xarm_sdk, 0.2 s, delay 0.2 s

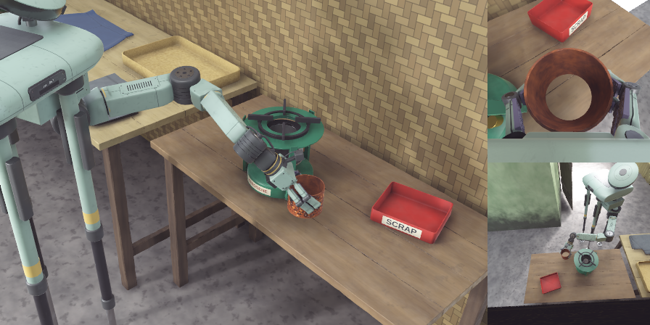R 384 -714 863, 36 -62 -70, -87 -50 0, 100. Base. Camera -887 -1108 1901, 74 35 -58, 44 -90 2
arm.set_servo_cartesian([384.0, -713.9, 863.4, -179.9, -45.9, -60.0])
arm.set_gripper_position(710)
base.move(0.0, 0.0, 0.0)

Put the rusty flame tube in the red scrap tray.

arm.set_servo_cartesian([383.9, -714.0, 865.9, -179.9, -46.0, -60.0])
arm.set_gripper_position(670)
base.move(-0.5, -0.5, 0.0)
